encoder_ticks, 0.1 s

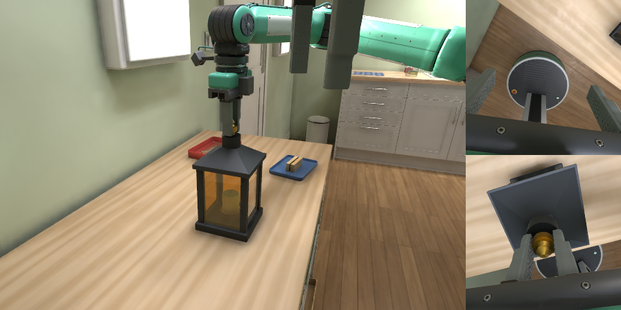R joints 105 45 -101 91 100 -90 -104, 639 -274 243, -1 0 -100, -52 -85 1, 23. L joints 118 22 -95 87 -64 97 -114, 576 50 403, 0 0 -100, 0 -100 0, 110. Torso joints 664. Camera 685 373 434, -7 -93 -37, -100 7 1
3237,2561,901,3082,3187,1028,865,23,3391,2295,970,3043,1315,3150,753,110,664

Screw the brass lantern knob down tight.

3253,2559,880,3084,3196,1037,1172,14,3392,2295,971,3042,1316,3151,754,110,664
